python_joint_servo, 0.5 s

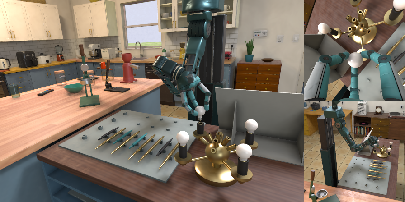R joints 6 25 109 77 -106 124, 490 133 197, 12 49 -86, 6 -87 -49, 35, tips 0 -23 152, 24 14 152, -23 13 152. Torso joints 743. Base. Camera 1201 335 481, -82 -48 -31, -49 87 -6
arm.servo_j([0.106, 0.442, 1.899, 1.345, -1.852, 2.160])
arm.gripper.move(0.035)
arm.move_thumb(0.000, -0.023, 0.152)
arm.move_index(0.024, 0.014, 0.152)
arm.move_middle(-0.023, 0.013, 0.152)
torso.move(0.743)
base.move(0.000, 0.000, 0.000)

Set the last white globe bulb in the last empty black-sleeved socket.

arm.servo_j([0.094, 0.431, 1.887, 1.319, -1.848, 2.141])
arm.gripper.move(0.020)
arm.move_thumb(0.000, -0.012, 0.148)
arm.move_index(0.011, 0.006, 0.147)
arm.move_middle(-0.009, 0.007, 0.146)
